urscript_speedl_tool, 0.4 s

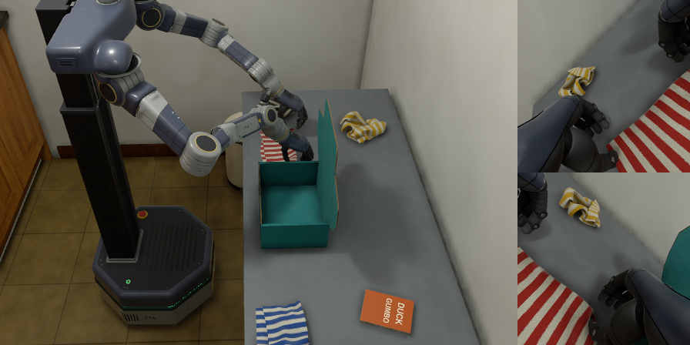R 118 1194 1314, 0 100 0, 99 0 16, 35, tips 15 22 124, 21 71 125, 4 71 125, -13 72 122, -27 74 110. L 112 1193 1503, 0 100 -1, -99 0 12, 34, tips 15 -22 124, 21 -72 125, 4 -72 125, -13 -72 122, -27 -74 109. Base. Camera 2044, 0 69 72, 100 0 0

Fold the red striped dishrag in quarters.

speedl(in_tool([0.002, -0.019, -0.111, 0.00, 0.00, 0.00]), a=5) # right
rq_move(162) # right
set_thumb([0.000, 0.000, 0.000]) # right
set_index([0.000, 0.000, 0.000]) # right
set_middle([0.000, 0.000, 0.000]) # right
set_ring([0.000, 0.000, 0.000]) # right
set_little([0.000, 0.000, 0.000]) # right
speedl(in_tool([0.008, 0.006, -0.063, 0.00, -0.02, 0.20]), a=5) # left
rq_move(163) # left
set_thumb([0.000, 0.000, 0.000]) # left
set_index([0.000, 0.000, 0.000]) # left
set_middle([0.000, 0.000, 0.000]) # left
set_ring([0.000, 0.000, 0.000]) # left
set_little([0.000, 0.000, 0.000]) # left
set_base([0.000, 0.000, 0.000])
